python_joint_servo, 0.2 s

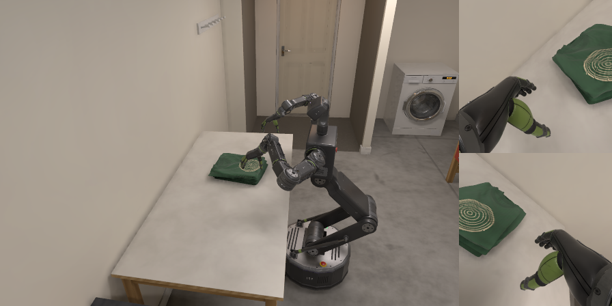R joints 143 69 -115 134 -94 76 -119, 386 -236 225, 4 0 -100, 100 7 4, 90, tips 15 -6 124, 21 99 125, 4 99 126, -12 100 122, -28 100 105. L joints 125 72 -95 134 82 -86 65, 389 256 220, 5 0 -100, -100 -5 -5, 90, tips 15 6 124, 22 -99 126, 4 -99 125, -13 -99 122, -28 -99 105. Torso joints 315. Base. Camera -41 1774 1201, 31 -82 -49, -95 -32 -6
right.servo_j([2.504, 1.197, -2.006, 2.338, -1.635, 1.326, -2.069])
right.gripper.move(0.090)
right.move_thumb(0.015, -0.006, 0.124)
right.move_index(0.021, 0.099, 0.125)
right.move_middle(0.004, 0.099, 0.126)
right.move_ring(-0.012, 0.100, 0.122)
right.move_little(-0.028, 0.100, 0.105)
left.servo_j([2.175, 1.256, -1.652, 2.341, 1.423, -1.499, 1.132])
left.gripper.move(0.090)
left.move_thumb(0.015, 0.006, 0.124)
left.move_index(0.022, -0.099, 0.126)
left.move_middle(0.004, -0.099, 0.125)
left.move_ring(-0.013, -0.099, 0.122)
left.move_little(-0.028, -0.099, 0.105)
torso.move(0.315)
base.move(0.000, 0.000, 0.000)

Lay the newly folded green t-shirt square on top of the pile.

finish()
